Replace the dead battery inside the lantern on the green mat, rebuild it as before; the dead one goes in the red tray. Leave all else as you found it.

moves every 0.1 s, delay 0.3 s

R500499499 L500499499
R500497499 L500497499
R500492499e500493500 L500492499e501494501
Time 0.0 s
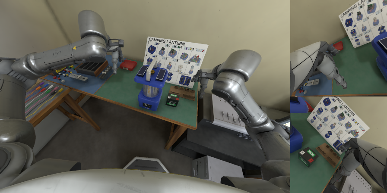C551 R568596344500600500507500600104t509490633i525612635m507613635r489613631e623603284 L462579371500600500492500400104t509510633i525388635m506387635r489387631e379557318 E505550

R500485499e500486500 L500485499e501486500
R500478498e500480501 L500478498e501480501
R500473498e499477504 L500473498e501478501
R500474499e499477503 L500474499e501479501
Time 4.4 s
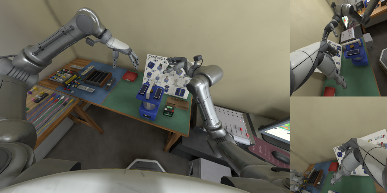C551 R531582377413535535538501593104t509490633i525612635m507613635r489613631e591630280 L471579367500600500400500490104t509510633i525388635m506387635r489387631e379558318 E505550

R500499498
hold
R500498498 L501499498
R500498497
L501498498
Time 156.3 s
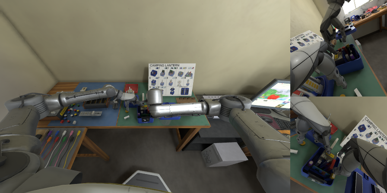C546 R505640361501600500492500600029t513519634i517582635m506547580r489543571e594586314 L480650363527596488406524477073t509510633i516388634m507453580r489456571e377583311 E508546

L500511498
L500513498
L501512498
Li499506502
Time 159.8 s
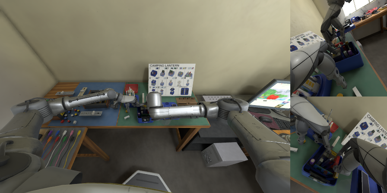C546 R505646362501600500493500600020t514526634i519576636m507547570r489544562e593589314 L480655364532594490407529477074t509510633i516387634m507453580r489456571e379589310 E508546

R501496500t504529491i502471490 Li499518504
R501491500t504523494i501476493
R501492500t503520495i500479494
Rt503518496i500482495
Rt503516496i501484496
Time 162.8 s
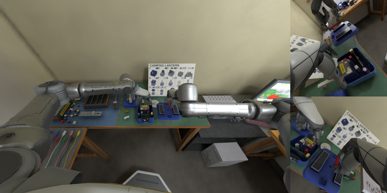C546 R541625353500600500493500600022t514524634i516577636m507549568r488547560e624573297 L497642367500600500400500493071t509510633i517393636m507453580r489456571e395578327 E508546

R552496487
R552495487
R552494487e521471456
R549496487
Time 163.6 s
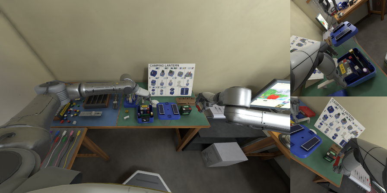C546 R584622343500600500493500600022t514524634i516577636m507549568r488547560e650554260 L497642367500600500400500493071t509510633i517393636m507453580r489456571e395578327 E508546

R501509499
Rt501512497
L499499499
hold
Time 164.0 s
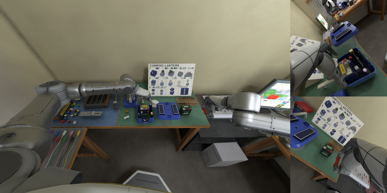C546 R592626341500600500493500600022t514524634i516577636m507549568r488547560e652552252 L497642367500600500400500493071t509510633i517393636m507453580r489456571e395578328 E508546

Li500495498
Rt501512498
R498499499t501512498 L499500499
R497498499t501512498
Rt501512498
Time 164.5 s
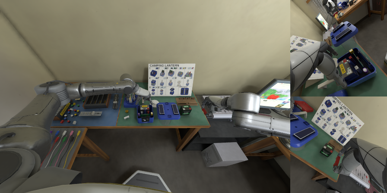C546 R592627341500600500493500600022t514524634i516577636m507549568r488547560e652553251 L497642367500600500400500493071t509510633i517393636m507453580r489456571e395578327 E508546

Rt501512498 L499499498
Rt501512498
Rt501512498
Rt501512497 Lm499500502
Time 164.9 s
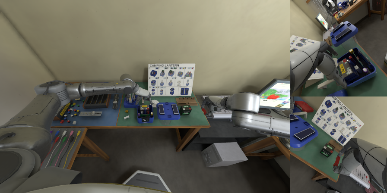C546 R592627341500600500493500600022t514524634i516576636m507549568r488547560e652553252 L497643367500600500400500493071t509510633i517393636m507453580r489456571e395578327 E508546

Rt501513497 Li503495499m499498517
Rt501512498 Li506494499m498485538
Rt501512498 Li507495499m499453549
Rt500512498 Li506498500m501440535
Rt501512498
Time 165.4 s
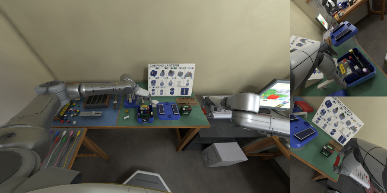C546 R592627341500600500493500600022t514524634i516576636m507549568r488547560e652553252 L497642367500600500400500493071t509510633i517392636m506453586r489456571e395578327 E508546

Rt500512498 Lm502476501
Rt500512498
Rt500513498 Lt500497501i500502501m500500499
Rt500513497 Lt501494501i500505501m500507500
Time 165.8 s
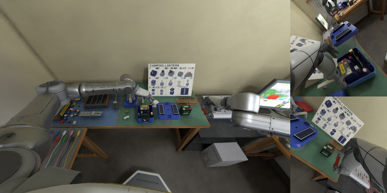C546 R592627341500600500493500600022t514524634i516576636m507549568r488547560e652553252 L497642367500600500400500493102t509510633i525388635m506396636r489456571e395578327 E508546

Rt500513497 Lt501491500i500508500m500510500
Rt500512497 Lt502490500i500508499m500510500
Rt500512498 Lt501492499i500506498m500505500
Rt500512498 Lt501497500i500501499m500504500
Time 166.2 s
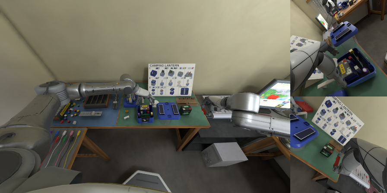C546 R592627341500600500493500600022t514524634i516576636m507549568r488547560e652553252 L497642367500600500400500493100t509507634i525391636m507391635r489456571e395578327 E508546

Rt500512498 Lt500498500i500503500
Rt500512498
Rt500512498
Rt500513497 L500504499
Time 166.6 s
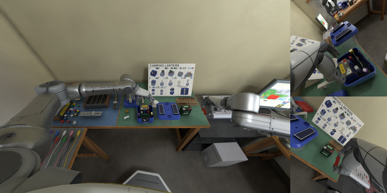C546 R592627341500600500493500600022t514524634i516576636m507549568r488547560e652553252 L497643367500600500400500493080t511497634i525399635m507401635r489456571e395578327 E508546

Rt500513497 L500510500500500501500
Rt500513497 L500514500
Rt500512498 L500516499e504506500
Rt500512498 L500516499
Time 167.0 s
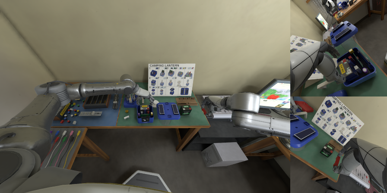C546 R592627341500600500493500600022t514524634i516576636m507549568r488547560e652553252 L498644367500600500400500493078t511496634i525402635m507402635r489456571e395579327 E508546

Rt500512498 L499514499
Rt500512498 L499512499
Rt500512498 L499512499
Rt500513497 L499508499
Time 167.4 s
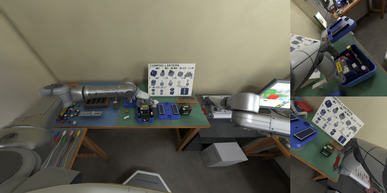C546 R592627341500600500493500600022t514524634i516576636m507549568r488547560e652553252 L498651368499600500400499493078t511496634i525402635m507402635r489456571e397581327 E508546

Rt500513497
Rt500512497
Rt500512498 Lt500499500i500502500m500500501
Rt500512498 Lt501495500i500505500m500504500
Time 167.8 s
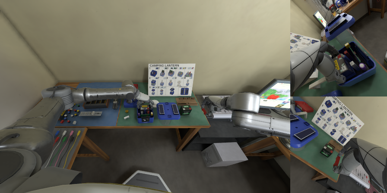C546 R592627341500600500493500600022t514524634i516576636m507549568r488547560e652553252 L498655368500600500400500493077t511496634i525402635m507404635r489456571e398584327 E508546

Rt500512498 Lt501495500i500506500m500505500
Rt500512498 Lt501495500i500506500m500505500
Rt500512498 Lt501495500i500506500m500505500
Rt500512498 Lt500493500i500503500m500502500
Rt500513497 Lt501483499i500507500m500506499r500500497
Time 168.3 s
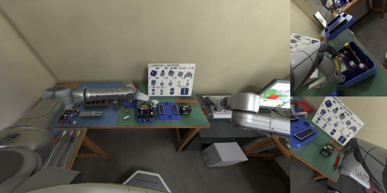C546 R592627341500600500493500600022t514524634i516576636m507549568r488547560e652553252 L498655367500600500400500493069t512492634i525407635m507407635r489456571e398584327 E508546

Rt500513497 Lt502474497i499512499m500511498
Rt500512498 Lt502473497i499513499m500512498r500500497
Rt500512498 L500497499t502472496i499515499m499514497r500500497
Rt500512498i502487497 L500493499t502472496r500500497
Rt500512498 L500486499t502472496r500500497
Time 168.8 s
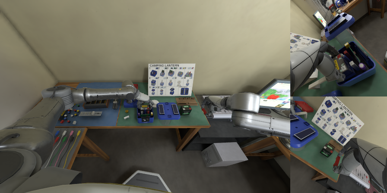C546 R592627341500600500493500600022t514524634i516576636m507549568r488547560e652553252 L498655367499600500400499493065t512490634i526409635m507409635r489456569e398584327 E508546

Rt499513497 L499477499t502472496r500499497
Rt500513497i501488497 L499467499t502472496m500514498r500499497
R499499498t500513497 L499460499t502472496r500499497
Rt500512497 L500457499t502472496
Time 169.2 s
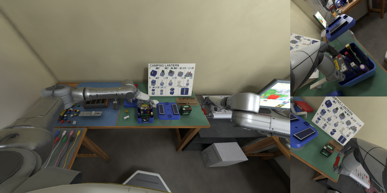C546 R592627341500600500493500600023t514524634i517576636m507549568r488547560e652553251 L498652367499600500400499493064t512490634i526409635m507409635r489456565e397583327 E508546

Rt500512498 L500459499t502472496r500499498
Rt500512498 L500464499t502472496
Rt500512498 L499472500t502472496r500498499
Rt500513498 L499482499t502472496
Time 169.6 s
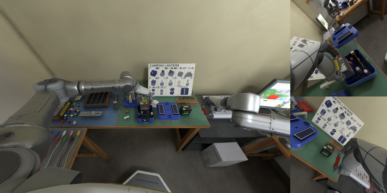C546 R592627341500600500493500600023t514524634i517576635m507549568r488547560e652553251 L498636367499600500400499493064t512490634i526409635m507409635r489455562e395576328 E508546

Rt500513498 Lt502472496
Rt500513498 Lt502472496
Rt500513497 Lt502472496
Rt500513497 Lt502472496
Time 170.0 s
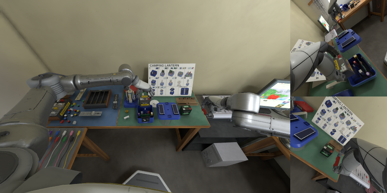C546 R592627341500600500493500600023t514523634i517575635m507549568r488547560e652553251 L498627367499600500400499493064t512490634i526409635m507409635r489453560e394570329 E508546

Rt500513498 L498492501500497500500t502472496
Rt500513498 L497485503500494500500t502472496
Rt500513498 L495475507501490500500t502472496e497486501
Rt500513497 L493467511501487500500t502472496e494481500
Rt500513497 L491463517500484499500t502472496
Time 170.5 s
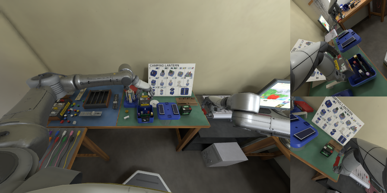C546 R592627341500600500493500600023t514523634i517576635m507549568r488547560e652553251 L498626368499600500400499492064t512490634i526409635m507409635r489453560e394569329 E508546

Rt500513497 L489465521500481500500t502472496
Rt500513498 L488472526500480500500t502472496
Rt500513498 L487481530500480500500t502472496
Rt500513498 L484492537501480500500t502472496
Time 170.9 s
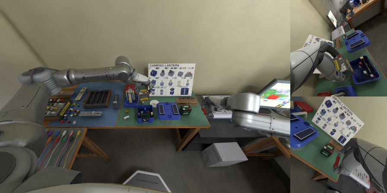C546 R592627341500600500493500600023t514524634i517576635m507549568r488547560e652553251 L495615373500600500403500474064t512490634i526409635m507409635r489453560e391563329 E508546

Rt500513497 L482503542501481500500t502472496
Rt500513497 L481514544500481500500t502472496
Rt500513497 L482521545501482500500t502472496
Rt500513498 L482525546501483500500t502472496
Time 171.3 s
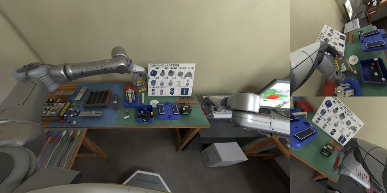C546 R592627341500600500493500600023t514523634i517576635m507549568r488547560e652553252 L490607386500600499415499447064t512490634i526409635m507409635r489453560e391559329 E508546

Rt500513498 L482526546501483500500t502472496e520515508
Rt500513498 L481527546501483501500t502472496e523513509
Rt500513497 L481526546502483501500t502472496
Rt500513497 L481527544502483501500t502472496
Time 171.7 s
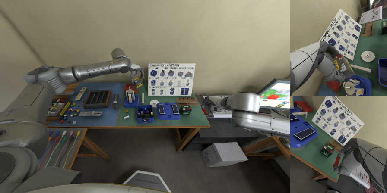C546 R592627341500600500493500600023t514524634i517576635m507549568r488547560e652552251 L482615405500600499432499427064t512490634i526409635m507409635r489453560e396565331 E508546

Rt500513497 L479529542501483500500t502472496
Rt500513498 L478530537501483500500t502472496
Rt500513498 L476530530501484501500t502472496
Rt500513498 L479525519502487501500t503472496
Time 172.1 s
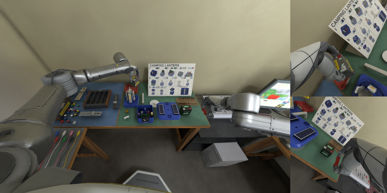C546 R592627341500600500493500600023t514524634i517576635m507549568r488547560e652552251 L475627425500600499452499412064t512490634i526409635m507409635r489453560e406570334 E508546

Rt500513497 L482519509502490501500t503472496
Rt500513497 L489511502t503472496
Rt500513497 L495504499501498500500t503472496
Rt500513498 Lt503472496
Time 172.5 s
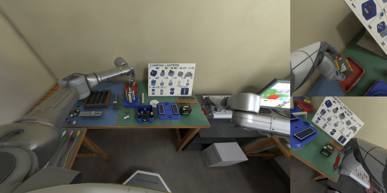C546 R592627340500600500493500600023t514523634i517576635m507549568r488547560e652552251 L465639438500600498473498404064t512490634i526409635m507409635r489453560e416577336 E508546

Rt500513498 Lt503472496
Rt500513498 Lt503472496
Rt500513497 Lt503472496
Rt500513497 Lt503472496
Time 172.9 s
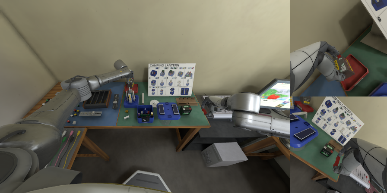C546 R592627340500600500493500600023t514523634i517576635m507549568r488547560e652552251 L463643440500600499478499402064t512490634i526409635m507409635r489453560e417579336 E508546

Rt500513497 Lt503472496
Rt500513498i501489498 Lt503472496
Rt500513498 L499496497t503472496
Rt500513498 Lt503472496
Rt500513497i501488497 Lt503472496
Rt500512497 Lt503472496
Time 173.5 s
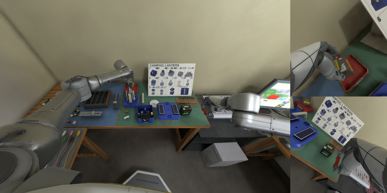C546 R592627340500600500493500600023t514524634i517576635m507549568r488547560e652552251 L463643439500600499478500402064t512490634i526409635m507409635r489453560e417579336 E508546

Rt500512497 Lt503472496
Rt500512498 L500499499t503472496
Rt500513498 L499504500500502500500t503472496
Rt500513498 L499511500t503472496
